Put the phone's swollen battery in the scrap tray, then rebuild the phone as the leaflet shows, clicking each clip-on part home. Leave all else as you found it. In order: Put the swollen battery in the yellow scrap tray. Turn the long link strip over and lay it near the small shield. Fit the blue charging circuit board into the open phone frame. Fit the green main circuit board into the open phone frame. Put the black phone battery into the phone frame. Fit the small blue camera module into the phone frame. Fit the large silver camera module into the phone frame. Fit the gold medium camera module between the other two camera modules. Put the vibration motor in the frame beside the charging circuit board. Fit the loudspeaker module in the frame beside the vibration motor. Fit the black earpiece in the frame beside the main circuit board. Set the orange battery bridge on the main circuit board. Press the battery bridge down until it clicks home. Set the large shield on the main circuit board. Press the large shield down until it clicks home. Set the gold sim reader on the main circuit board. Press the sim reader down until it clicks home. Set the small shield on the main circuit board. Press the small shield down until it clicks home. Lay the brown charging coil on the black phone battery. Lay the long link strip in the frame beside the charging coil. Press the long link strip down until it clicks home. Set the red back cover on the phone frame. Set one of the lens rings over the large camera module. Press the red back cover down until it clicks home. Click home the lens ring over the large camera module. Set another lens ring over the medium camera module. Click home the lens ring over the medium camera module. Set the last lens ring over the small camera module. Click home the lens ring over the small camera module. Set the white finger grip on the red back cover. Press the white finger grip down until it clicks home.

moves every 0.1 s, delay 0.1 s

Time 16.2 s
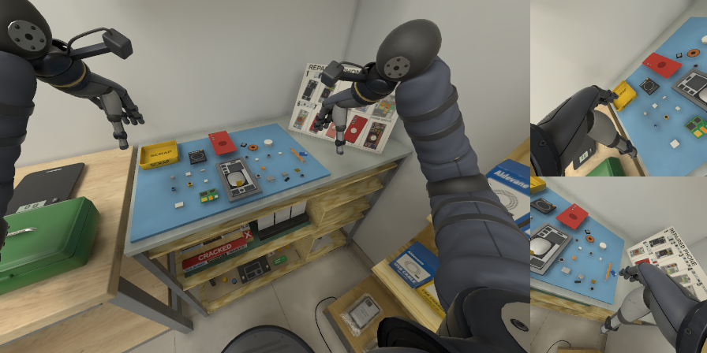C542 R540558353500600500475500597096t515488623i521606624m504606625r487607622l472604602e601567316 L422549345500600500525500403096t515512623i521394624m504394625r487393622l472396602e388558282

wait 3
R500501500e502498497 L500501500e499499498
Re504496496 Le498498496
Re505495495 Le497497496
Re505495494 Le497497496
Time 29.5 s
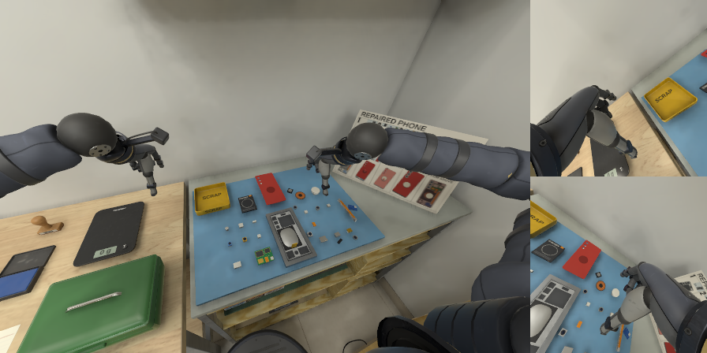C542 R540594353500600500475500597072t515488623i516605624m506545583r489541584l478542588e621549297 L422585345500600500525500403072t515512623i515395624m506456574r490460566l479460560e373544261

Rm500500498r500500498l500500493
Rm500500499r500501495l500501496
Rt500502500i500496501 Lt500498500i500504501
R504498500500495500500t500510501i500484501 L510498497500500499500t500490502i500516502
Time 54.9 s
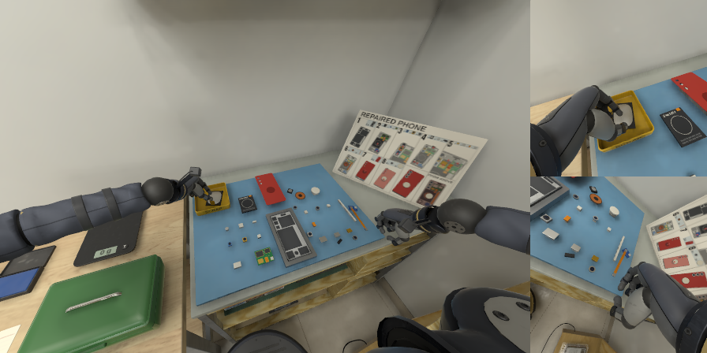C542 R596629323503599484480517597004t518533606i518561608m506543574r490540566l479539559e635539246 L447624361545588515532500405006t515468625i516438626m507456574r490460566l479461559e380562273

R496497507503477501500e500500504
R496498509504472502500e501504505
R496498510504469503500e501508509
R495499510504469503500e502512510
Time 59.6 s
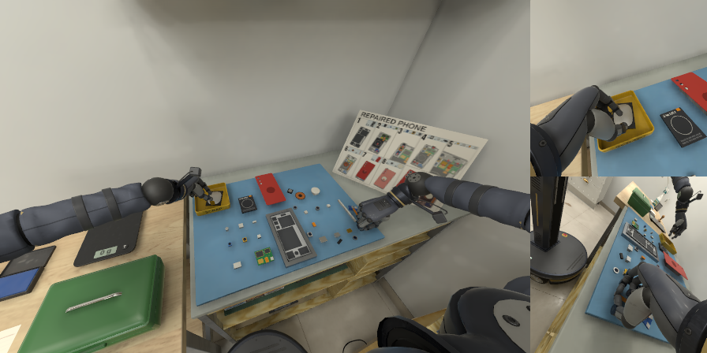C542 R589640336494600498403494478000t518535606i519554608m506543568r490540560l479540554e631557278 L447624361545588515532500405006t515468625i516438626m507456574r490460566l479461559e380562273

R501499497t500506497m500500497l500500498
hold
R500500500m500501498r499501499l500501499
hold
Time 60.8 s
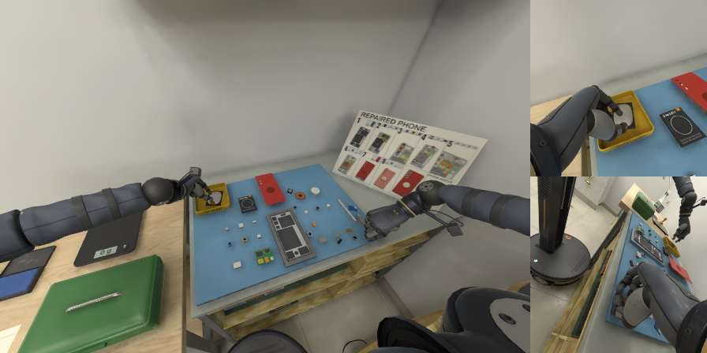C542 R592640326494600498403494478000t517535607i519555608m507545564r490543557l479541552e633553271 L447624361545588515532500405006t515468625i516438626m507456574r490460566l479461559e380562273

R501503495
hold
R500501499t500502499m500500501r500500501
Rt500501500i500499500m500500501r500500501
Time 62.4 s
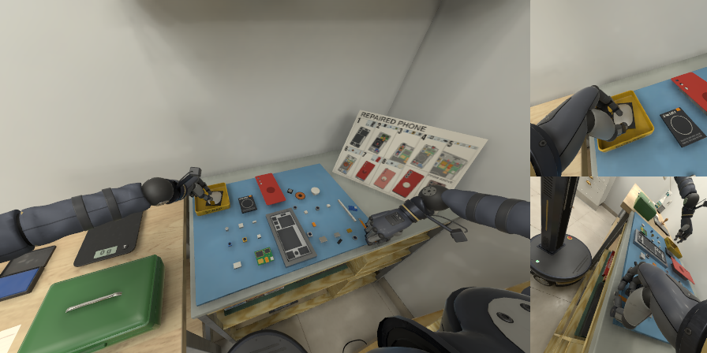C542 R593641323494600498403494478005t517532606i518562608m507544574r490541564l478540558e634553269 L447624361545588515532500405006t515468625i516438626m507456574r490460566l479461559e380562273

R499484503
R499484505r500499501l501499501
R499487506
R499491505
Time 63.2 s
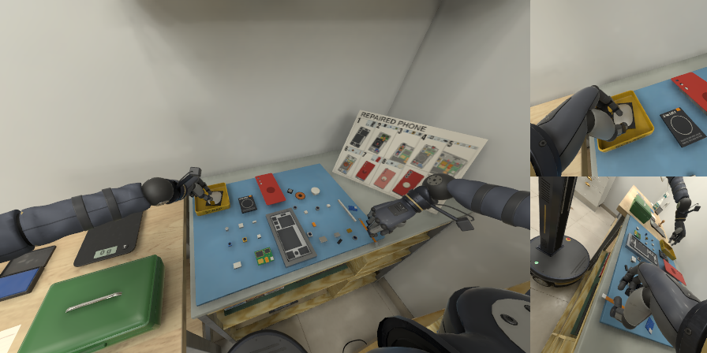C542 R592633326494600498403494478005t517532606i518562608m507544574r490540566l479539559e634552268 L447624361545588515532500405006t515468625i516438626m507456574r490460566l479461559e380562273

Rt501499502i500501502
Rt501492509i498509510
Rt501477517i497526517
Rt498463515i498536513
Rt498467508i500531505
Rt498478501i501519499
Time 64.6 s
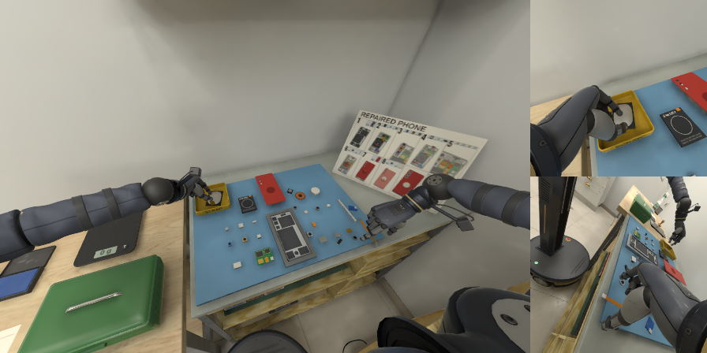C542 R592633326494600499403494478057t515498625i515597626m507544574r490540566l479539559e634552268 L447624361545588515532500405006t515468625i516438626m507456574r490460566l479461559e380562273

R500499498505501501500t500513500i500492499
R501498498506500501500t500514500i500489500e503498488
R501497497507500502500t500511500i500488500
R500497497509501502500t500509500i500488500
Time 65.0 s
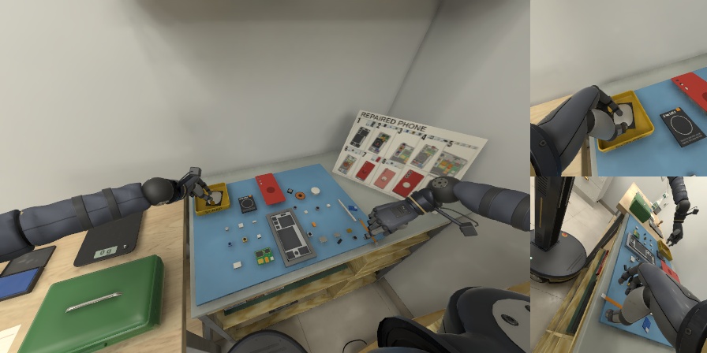C542 R592632326493600505403494479035t515514625i515584625m507544574r490540566l479539559e635550264 L447624361545588515532500405006t515468625i516438626m507456574r490460566l479461559e380562273

R501497497510501502500t500508500i500488500
R501497497511501503500t500508500i500488500
R501497496511501503500t500506500
R501498496512501503500t501512497i502487497m500500499r500500499l500500499
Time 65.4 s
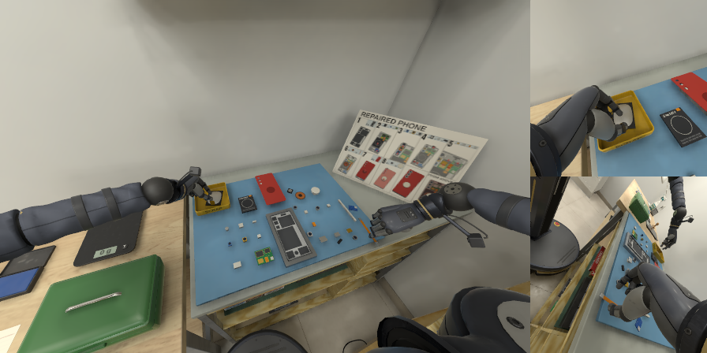C542 R592630325489597520402494479017t515524625i515569626m507544574r490540566l479539559e636548257 L447624361545588515532500405006t515468625i516438626m507456574r490460566l479461559e380562273

R500499496513501503500t500503500i500496500m499500500r499500500l500500501
R501499496513502503500t501509497i501490497r500500499l501500500
R501499496514502503500t503523491i504477490m500500498r500501498l500500498
R501501496514501504500t501505499i501495499m501500500r500501500l500500499e499507478
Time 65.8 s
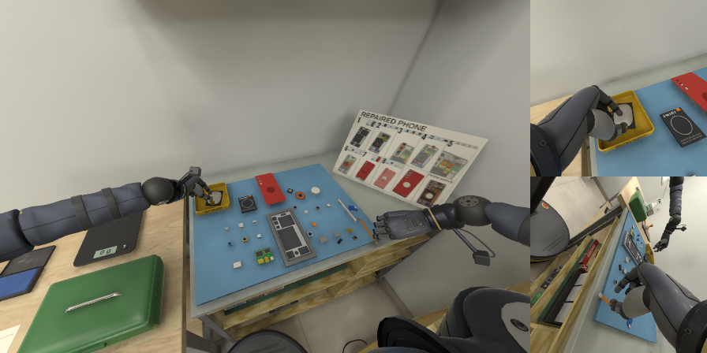C542 R593630324486591538402493480005t515532624i516560625m506544574r490540566l479539559e636546248 L447624361545588515532500405006t515468625i516438626m507456574r490460566l479461559e380562273

R501502496514501504500t501513496i502489496m500500498r500500498l500500499e499512474
R501502496514501503500t499491503i498512504m500500502r500500502l500500502e498517474
R501503496514501503500t499491503e496520474 Le500499500
R500504496513501503500r500500502e494527472
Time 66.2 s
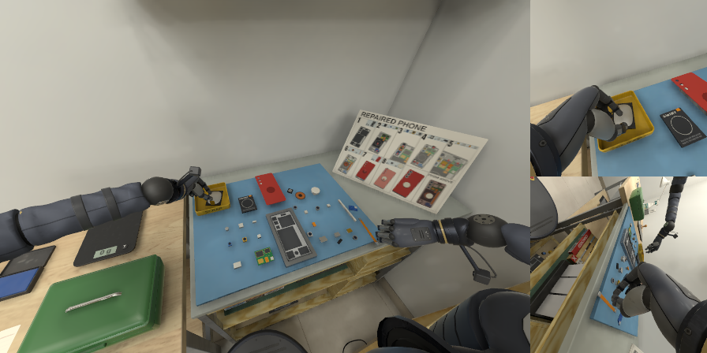C542 R593630324483582554402493480000t516540621i517551622m506544573r490540564l479539558e635551238 L447623361545588515532500405006t515468625i516438626m507456574r490460566l479461559e380562273

R500504497513501503500e492530472
R501504497512501503500e490531474
R501505497511501503500e489530477
R500505497511501502500e487531478
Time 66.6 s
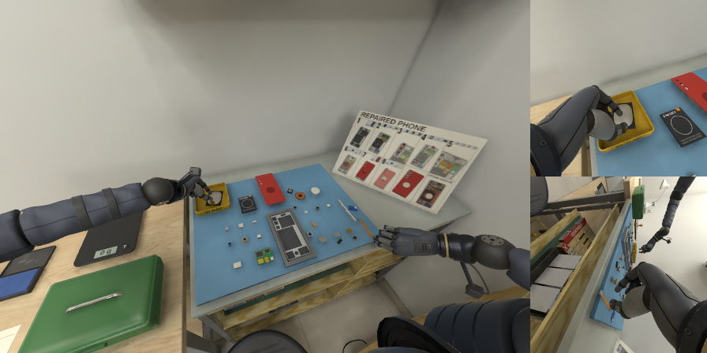C542 R593631323480567571402492480007t515531624i515562625m506544575r490540566l478539560e632563226 L447624361545588515532500405006t515468625i516438626m507456574r490460566l479461559e380562273

R500505498510501502500e485532480
R500504498506501502500e488524487
R500504498e492515492
R501503499501500500500e495509496
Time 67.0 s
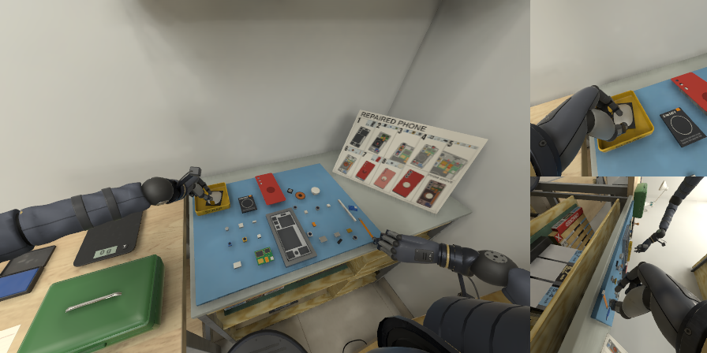C542 R593633322479556580402491481007t515531625i515562625m506544575r490540566l478539560e627575218 L447624361545588515532500405006t515468625i516438626m507456574r490460566l479461559e380562273

Re496507497
R500501500
R500501500e497507498
Re497506497
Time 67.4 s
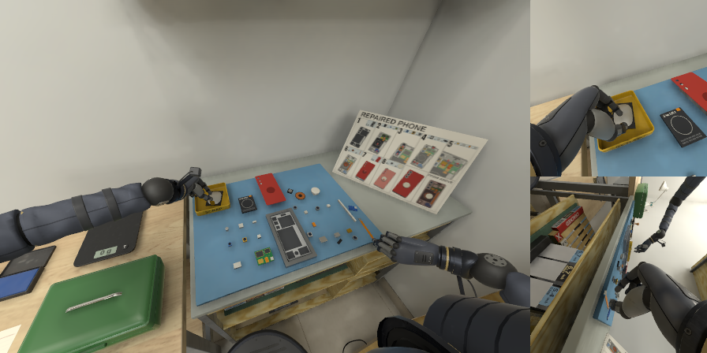C542 R593634322479555581402492481007t515531625i515562625m506544575r490540566l478539560e625579217 L447624361545588515532500405006t515468625i516438626m507456574r490460566l479461559e380562273

hold
hold
R500501499
R500504500500500497500
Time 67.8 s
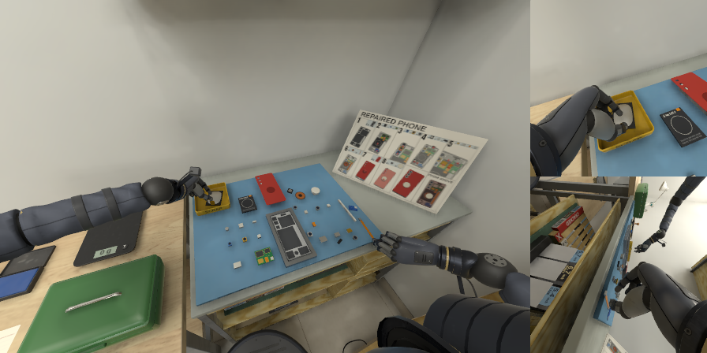C542 R593634322479555581402492481007t515531625i515562625m506544575r490540566l478539560e624580217 L447624361545588515532500405006t515468625i516438626m507456574r490460566l479461559e380562273

R501507500500500495500
R500509500
R500509500500500499500
R500507500
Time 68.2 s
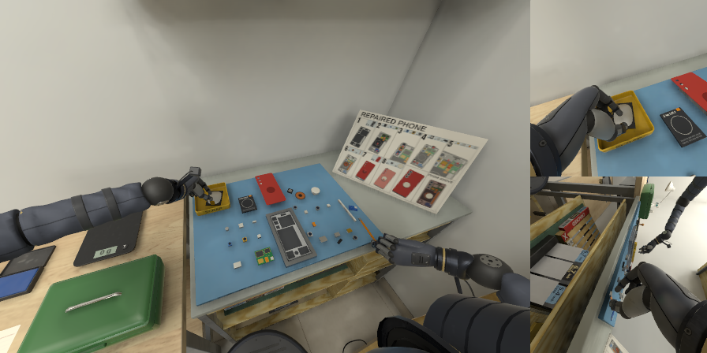C542 R594636322482556581402496481007t515531625i515562625m506544575r490540566l478539560e624580217 L447624361545588515532500405006t515468625i516438626m507456574r490460566l479461559e380562273

R500505500
hold
R500502501
hold
hold
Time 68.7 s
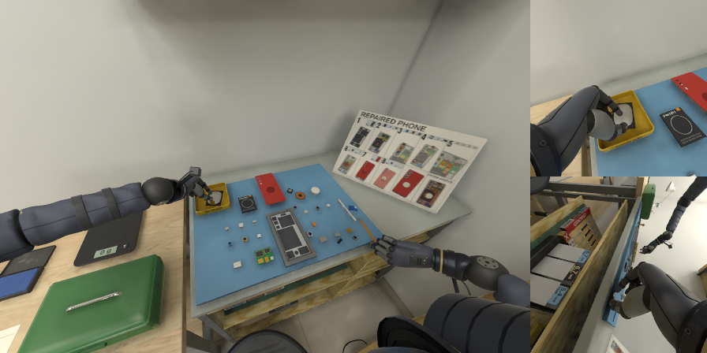C542 R594639322482556581402496480007t515531625i515562625m506544575r490540566l478539560e624581218 L447624361545588515532500405006t515468625i516438626m507456574r490460566l479461559e380562273

R500502501501500497500i500502500
R499503502501500494500
hold
hold
Ri500503501
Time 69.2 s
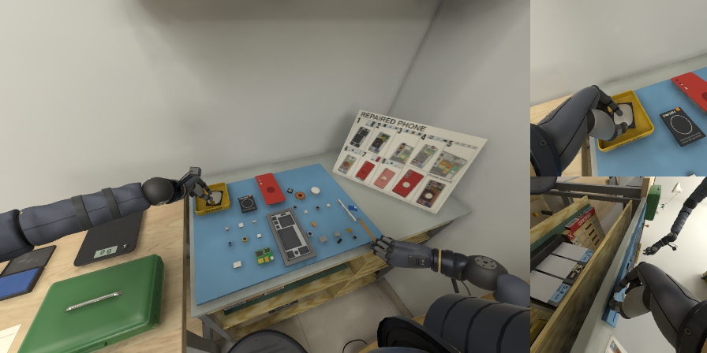C542 R593639322484556581402501480007t515531625i515561625m506544575r490540566l478539560e624580218 L447624361545588515532500405006t515468625i516438626m507456574r490460566l479461559e380562273

Ri499503502
hold
Ri499504502
hold
R500501502i499505501
R500501500t500505500i501497500
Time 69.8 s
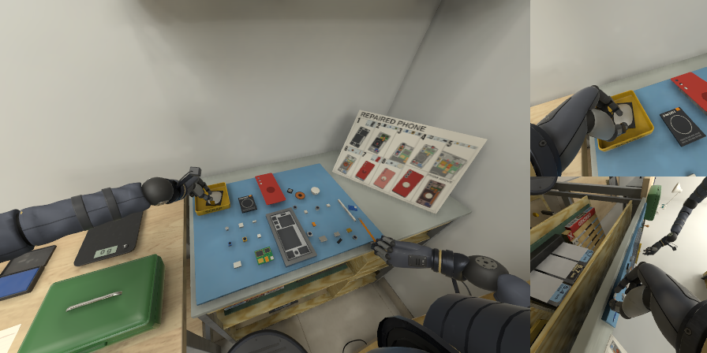C542 R593639322484556581402501480006t515531625i515561626m506544575r490540566l478539560e624580217 L447623361545588515532500405006t515468625i516438626m507456574r490460566l479461559e380562273

Rt500506500i501494500
Ri501493500
R500500501t500505500i501493500
hold
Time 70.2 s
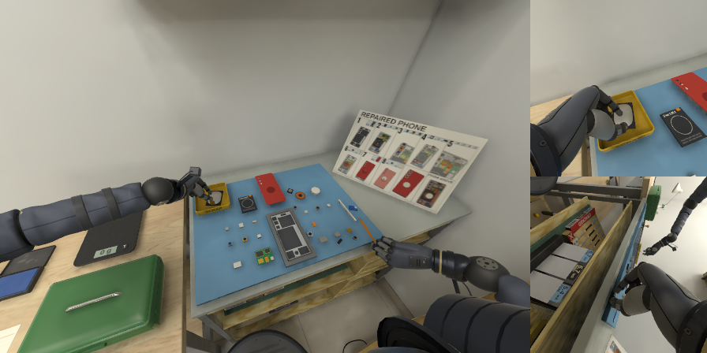C542 R593639321484556581402501480000t515536625i516558626m506544575r490540566l478539560e624580217 L447624361545588515532500405006t515468625i516438626m507456574r490460566l479461559e380562273

Rt500505498i501493497m500500499r500500499l501500499
Rt501508497i501490496m500500497r500500497l501500497
hold
Rt501511497i501490497m500500497r500500497
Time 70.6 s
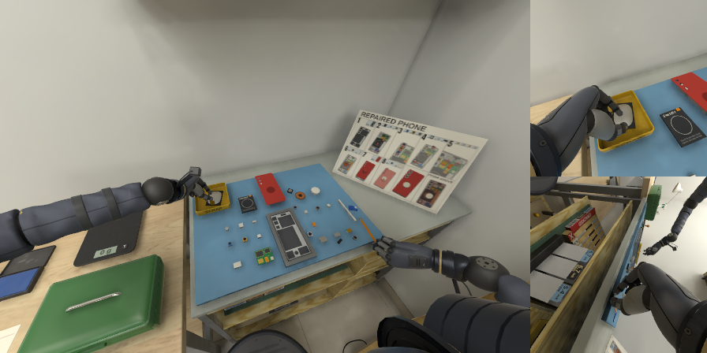C542 R593639321484556581402501480000t515536625i516556626m506544574r490540566l479539559e624580217 L447624361545588515532500405006t515468625i516438626m507456574r490460566l479461559e380562273

R500499500t501510498m500500497r500500497l500500498
R500497500m500500497l500500498
R500494500m500500497r500500497l500500498
R500492500t501510497m500500497r500500497l500501498
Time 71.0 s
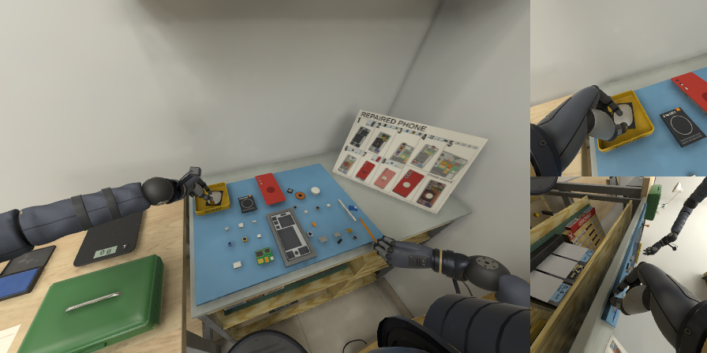C542 R593638321484556581402501480000t515536625i516556626m506544570r490540562l479539556e624580216 L447624361545588515532500405006t515468625i516438626m507456574r490460566l479461559e380562273

R499489500
R499488500i502490497m500500497r500501498l500501498
R500489500
R500491500
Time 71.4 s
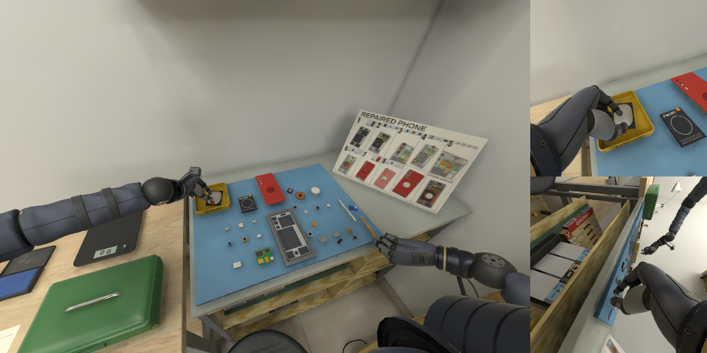C542 R593634321484556581402501480000t515537625i516556626m507544567r490540559l478540554e625578216 L447624361545588515532500405006t515468625i516438626m507456574r490460566l479461559e380562273

R500495500m500501499r499501499l500501499
R500498500
hold
hold
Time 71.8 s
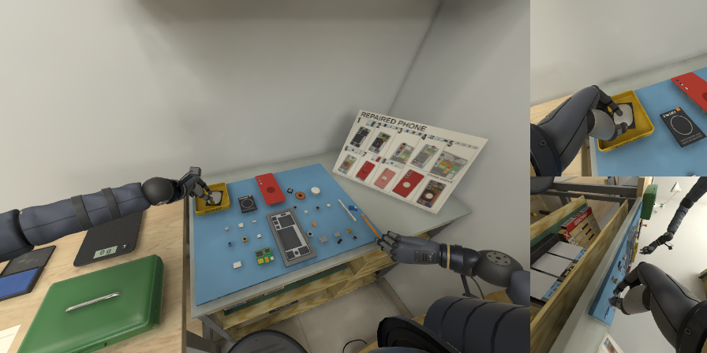C542 R593631321484556581402501480000t515537625i517556627m507544565r490541558l478541552e625577215 L447624361545588515532500405006t515468625i516438626m507456574r490460566l479461559e380562273

R498498500499501499500
R496496502497502499500
R494493504493504499500
R491489506490506499500
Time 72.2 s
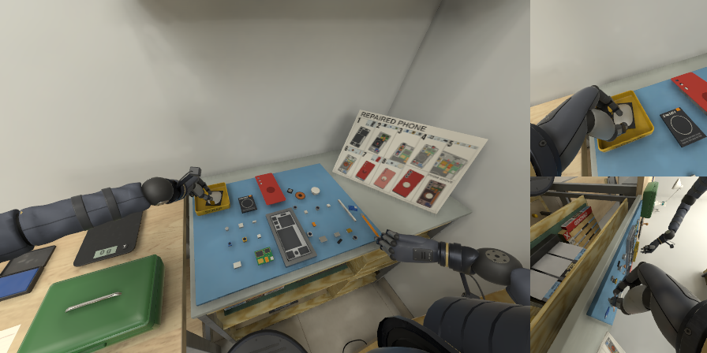C542 R592630322487559580402502482000t515537625i517556627m507545564r490542557l478542552e625575216 L447624361545588515532500405006t515468625i516438626m507456574r490460566l479461559e380562273

R487486507487508498500
R485483509485510498500t502509497r500501500
R482481510482511499500
R480479512480513500500
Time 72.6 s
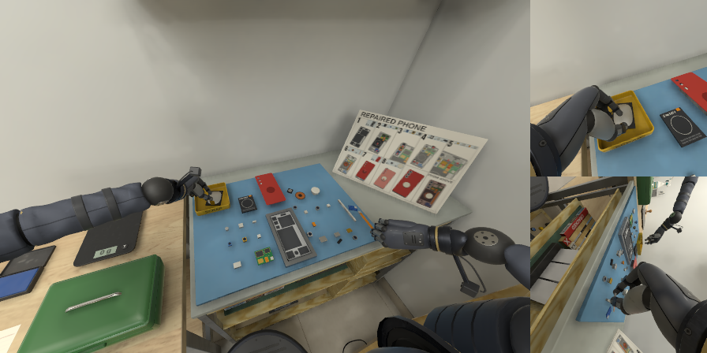C542 R587625325498575567400502495000t515537625i517556627m507545564r490542557l478542552e632561224 L447624361545588515532500405006t515468625i516438626m507456574r490460566l479461559e380562273

R478479514478514502500
R478479514476515503500
R479479514474517504500
R480480515474518505500
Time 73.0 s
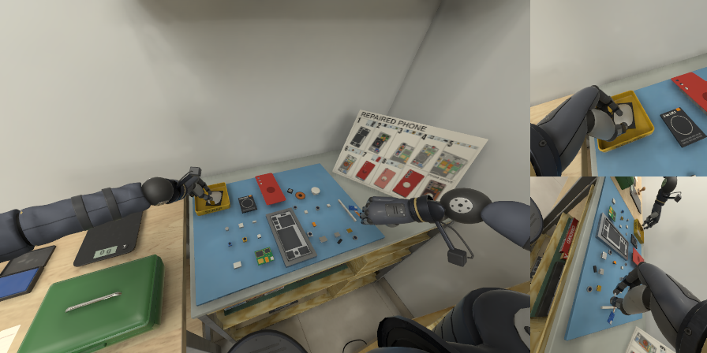C542 R578616329507593537401501515000t515537625i517556627m507545564r490542557l478542552e636547243 L447624361544588515532500405006t515468625i516438626m507456574r490460566l479461559e380562273

R481482515473518507500
R482485514473518509500
R483488513474518511500
R485492512475518513500
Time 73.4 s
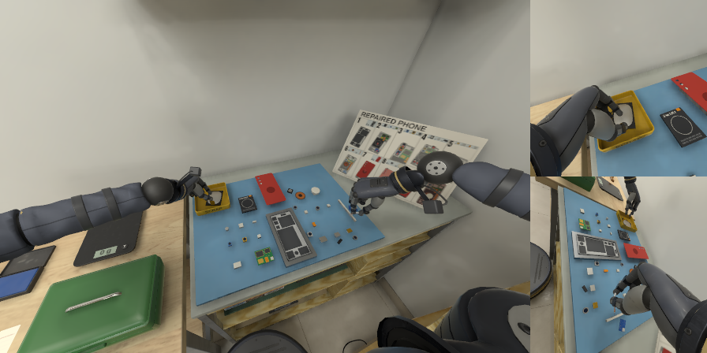C542 R570609334500600497408502540000t515537625i517556627m507545564r490542557l478542552e635549261 L447624361544588515532500405006t515468625i516438626m507456574r490460566l479461559e380562273

R487495511476518514500
R489499509477517514500
R490502508479516515500
R491505507481516516500
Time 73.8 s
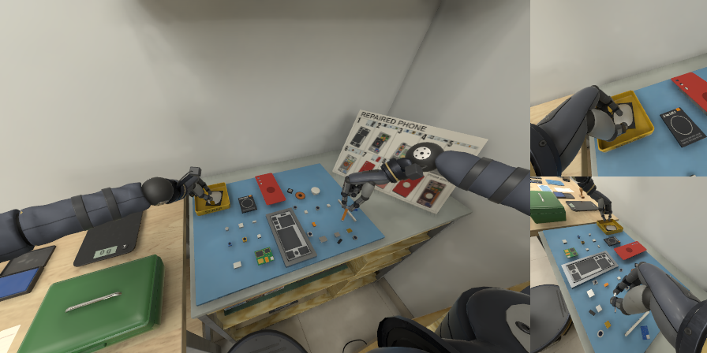C542 R564607337479592468419502559000t515537625i517556627m507545564r490542557l478542552e633552272 L447624361545588515532500405006t515468625i516438626m507456574r490460566l479461559e380562273

R493507505484515516500
R494508504486514515500
R495509503487512514500
R495509502489511513500t503510497i501490497
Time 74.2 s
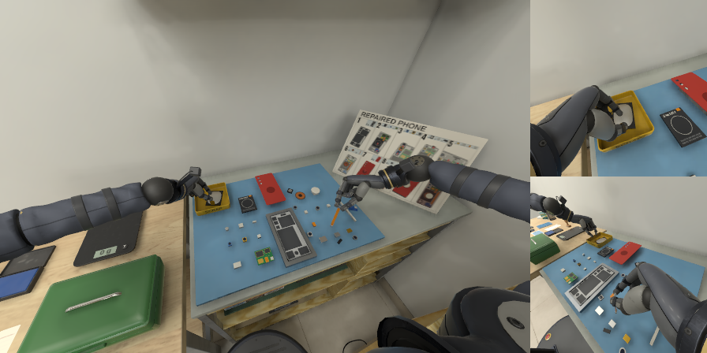C542 R559610339447571453436503577000t515537625i517556627m507545564r490542557l478542552e632554275 L447624361545588515532500405006t515468625i516438626m507456574r490460566l479461559e380562273

R496509502491509511500
R497508501494507509500
R498505500496505506500
R499503500497504504500
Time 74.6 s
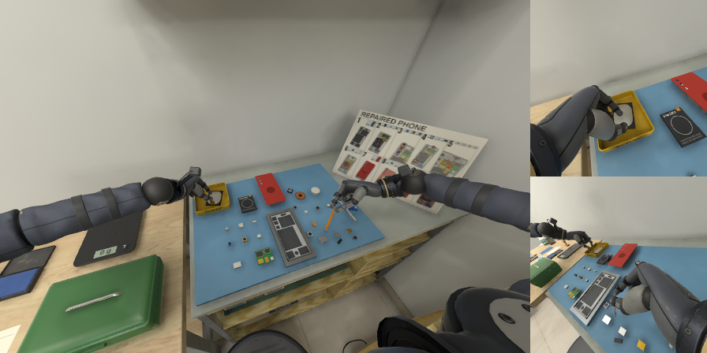C542 R557613340432556453445503583000t517537625i516556627m507545564r490542557l478542552e632555276 L447624361545588515532500405006t515468625i516438626m507456574r490460566l479461559e380562273

hold
Rt500509497
hold
hold
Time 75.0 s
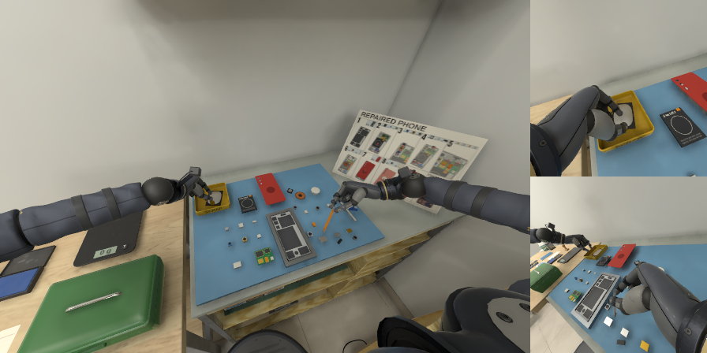C542 R557613340429553454447504585000t517537625i516556627m507545564r490542557l478542552e632556276 L447624361545588515532500405006t515468625i516438626m507456574r490460566l479461559e380562273

R500502501
R501504502
R502505504
R502505504
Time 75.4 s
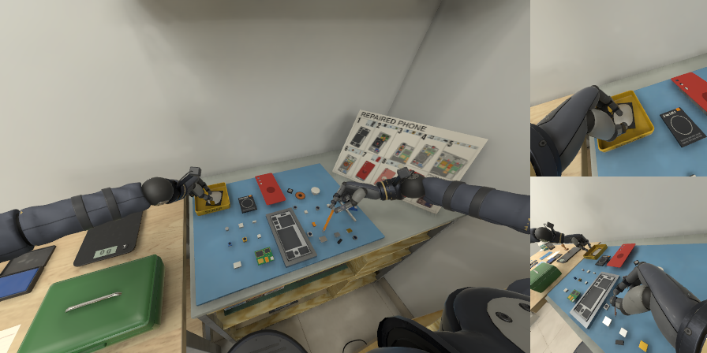C542 R557614341429553454447504585000t516537625i516556627m507545564r490542557l478542552e632556277 L447624361545588515532500405006t515468625i516438626m507456574r490460566l479461559e380562273

R502505504
R503504503
R505503503
R507503504
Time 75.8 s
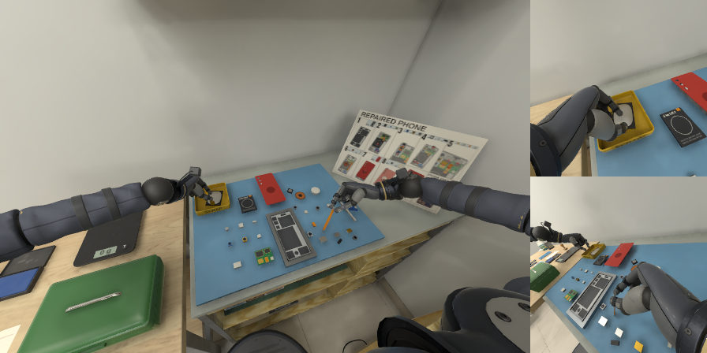C542 R558616342429553453447504585000t516537625i516556627m507545564r490542557l478542552e631557278 L447624361545588515532500405006t515468625i516438626m507456574r490460566l479461559e380562273

R509504506501500499500
R510505507501500498500
R511507507502500496500
R512508507504500494500t500509497
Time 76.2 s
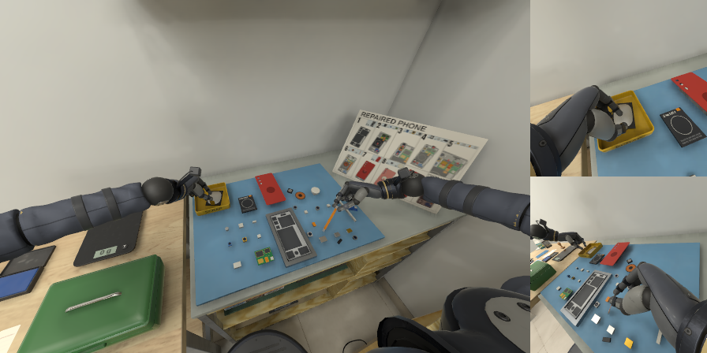C542 R562618345430555454447503585000t516537625i516556627m507545564r490542557l478542552e630558279 L447624361545588515532500405006t515468625i516438626m507456574r490460566l479461559e380562273

R512509507505500493500
R511510507505500493500
R509512507504500493500
R508513506504500493500
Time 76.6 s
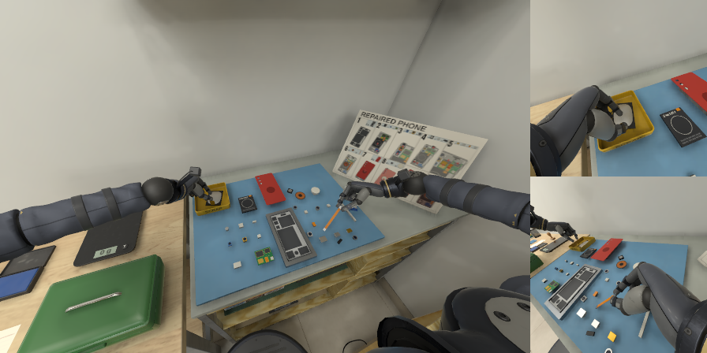C542 R567623348436565458447503585000t516537624i516556627m507545564r490542557l478542552e630558280 L447624361545588515532500405006t515468625i516438626m507456574r490460566l479461559e380562273

R507514504505500493500
R506515503505500493500
R504514503504500493500
R503513503504500494500
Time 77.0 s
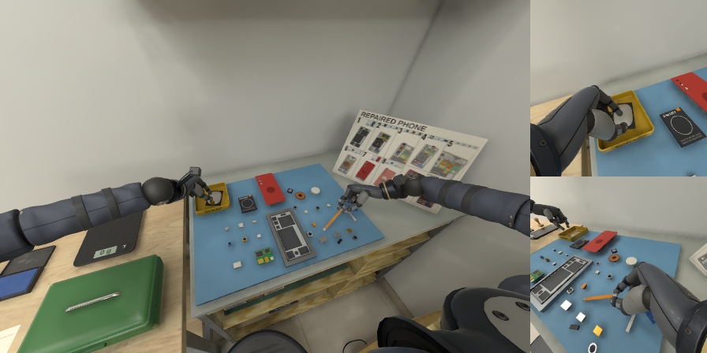C542 R570629350443573462448503585000t516537624i516556627m507545564r490542557l478542552e630559281 L447624361545588515532500405006t515468625i516438626m507456574r490460566l479461559e380562273

R502512501504500495500
R502511500503500496500
R502509500
R501507501
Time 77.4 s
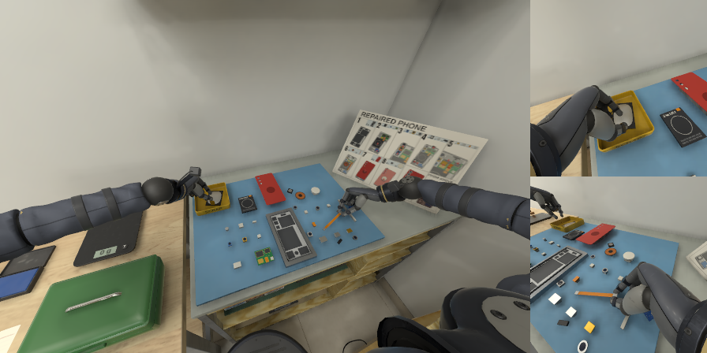C542 R572635351449579466448502585000t516537624i516556627m507545564r490542557l478542552e630559281 L447624361545588515532500405006t515468625i516438626m507456574r490460566l479461559e380562273

R500504501
R500502500
R500501500
hold
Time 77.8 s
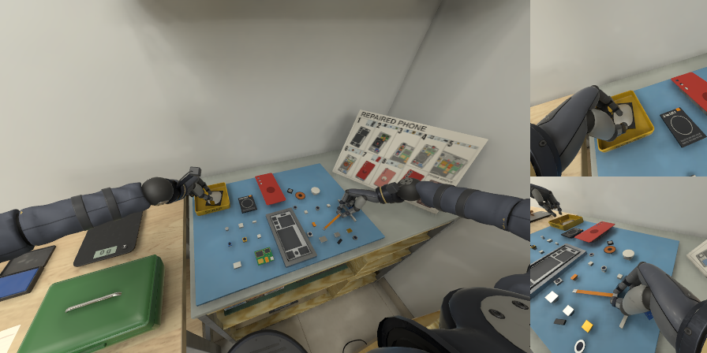C542 R572636351449579466448502585000t516537624i516556627m507545564r490542557l478542552e629560282 L447624361545588515532500405006t515468625i516438626m507456574r490460566l479461559e380562273

hold
hold
R500501500t500507498i501492497
Rt500502499i500497499
Rt500499500i500501500
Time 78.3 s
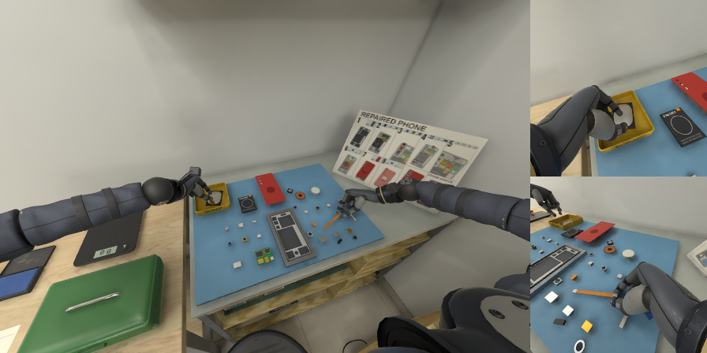C542 R572637351448579466448502585000t516536625i516556627m507545564r490542557l478542552e629560282 L447624361545588515532500405006t515468625i516438626m507456574r490460566l479461559e380562273

Rt500498500i500502500
Rt500497500i499504500
Rt500496500i499505500
Rt500493500i499510500m500500502r500498503l500500502
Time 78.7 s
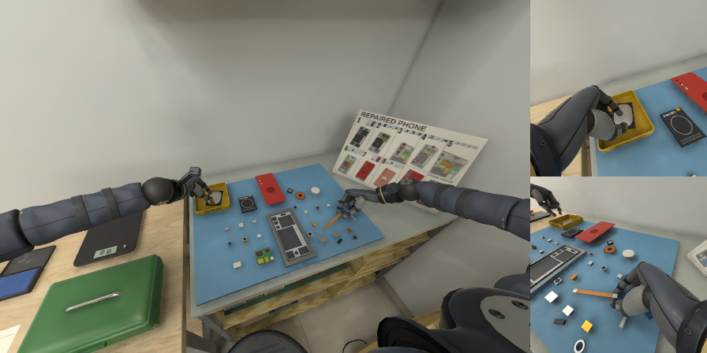C542 R572637351448579466448502585002t515534625i516557626m507545564r490542557l478542552e629560282 L447624361545588515532500405006t515468625i516438626m507456574r490460566l479461559e380562273

Rt500493500i499510499m500499506r500498504l501498505
Ri499509499m500499505r500499503l500499504
Rt500498500i499506500m500501504r500500502
Rt499503500i499501500m500500505r500500505l501499504
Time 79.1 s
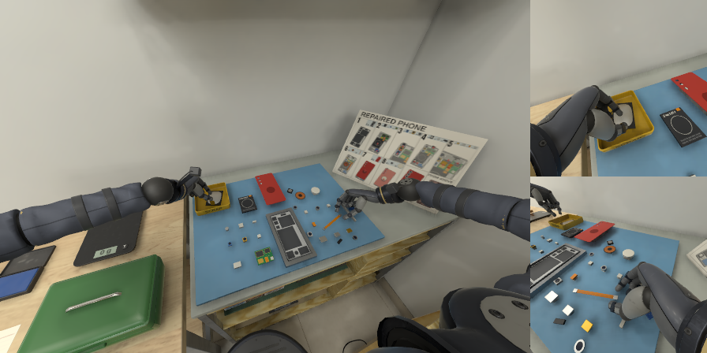C542 R572637351449579466448502585012t516527624i515565625m507544570r490541561l478540556e629560282 L447624361545588515532500405006t515468625i516438626m507456574r490460566l479461559e380562273

Rt500506499i500499500m500499504l501499503
Rt500508498i501497499m500499500r500500501l501499500
R499498500i501496499m500500497r500500497
R500495500500500499500t500504499m500500497l501500497
